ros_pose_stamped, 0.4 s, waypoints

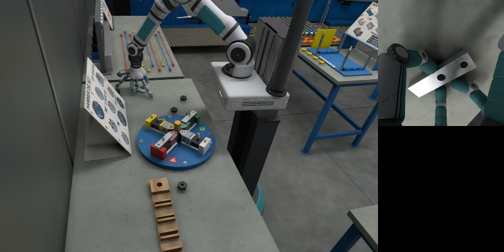R 530 -272 2, 0 0 -100, -54 -84 0, 31, tips 0 -23 133, 113 -37 129, 14 19 132, -14 19 133, -113 -36 129. Base. Camera 520 1104 835, -18 -76 -62, -98 16 8
pose: {position: {x: 0.5301, y: -0.2716, z: 0.0024}, orientation: {x: -0.960, y: 0.279, z: 0.002, w: 0.000}}
gripper: {position: 0.0306}
thumb: {thumb_x: 0.0000, thumb_y: -0.0228, thumb_z: 0.1329}
index: {index_x: 0.1126, index_y: -0.0367, index_z: 0.1293}
middle: {middle_x: 0.0137, middle_y: 0.0194, middle_z: 0.1324}
ring: {ring_x: -0.0138, ring_y: 0.0187, ring_z: 0.1329}
little: {little_x: -0.1128, little_y: -0.0363, little_z: 0.1293}
base: {forward: 0.0000, left: 0.0000, turn_left: 0.000}

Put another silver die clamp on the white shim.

pose: {position: {x: 0.5300, y: -0.2717, z: 0.0024}, orientation: {x: -0.960, y: 0.279, z: 0.002, w: 0.000}}
gripper: {position: 0.0110}
thumb: {thumb_x: 0.0000, thumb_y: -0.0151, thumb_z: 0.1283}
index: {index_x: 0.1106, index_y: -0.0356, index_z: 0.1313}
middle: {middle_x: 0.0090, middle_y: 0.0125, middle_z: 0.1290}
ring: {ring_x: -0.0083, ring_y: 0.0114, ring_z: 0.1286}
little: {little_x: -0.1118, little_y: -0.0363, little_z: 0.1303}
